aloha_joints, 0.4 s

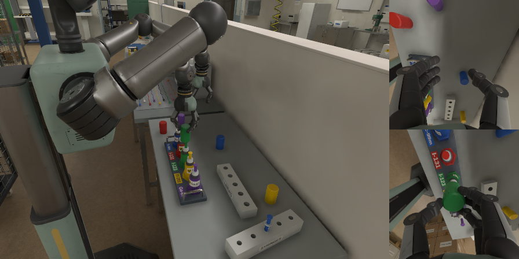R joints 122 1 -115 108 -58 22 -145, 427 47 227, 2 -1 -100, 95 -31 2, 36, tips 0 -28 144, 23 15 146, 0 26 146, -23 8 147. L joints 115 33 -129 80 -69 25 -54, 621 298 219, 1 0 -100, 99 -13 1, 56, tips 0 38 145, 23 -36 147, 0 -36 147, -23 -36 147. Torso joints 823. Base. Camera 84 -775 721, 37 79 -49, 91 -41 2
[2.016, 0.577, -2.253, 1.392, -1.208, 0.430, -0.936, 0.45, 0.000, 0.038, 0.145, 0.023, -0.036, 0.147, 0.000, -0.036, 0.147, -0.023, -0.036, 0.147, 2.135, 0.011, -2.011, 1.891, -1.004, 0.385, -2.533, 0.29, 0.000, -0.028, 0.144, 0.023, 0.015, 0.146, 0.000, 0.026, 0.146, -0.023, 0.008, 0.147, 0.823, 0.000, 0.000, 0.000]

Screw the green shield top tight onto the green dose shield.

[2.015, 0.577, -2.253, 1.392, -1.207, 0.429, -0.936, 0.44, 0.000, 0.037, 0.145, 0.023, -0.037, 0.147, 0.000, -0.036, 0.147, -0.023, -0.036, 0.147, 2.104, -0.035, -2.053, 1.883, -0.983, 0.333, -2.513, 0.17, 0.000, 0.001, 0.132, 0.023, 0.000, 0.140, 0.000, 0.009, 0.141, -0.023, -0.009, 0.139, 0.823, 0.000, 0.000, 0.000]
